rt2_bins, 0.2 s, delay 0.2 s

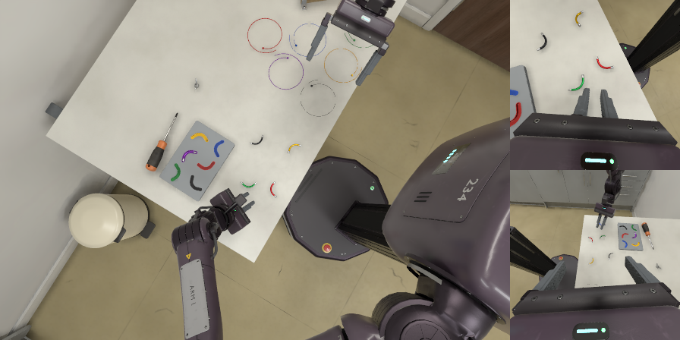R 391 -115 320, -12 73 -67, 97 23 9, 110. L 364 234 49, -18 -54 -83, -95 31 0, 20. Camera 353 214 940, 6 -7 -100, -78 -62 0

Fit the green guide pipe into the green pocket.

0 128 128 128 128 128 128 0 128 128 128 128 128 128 209
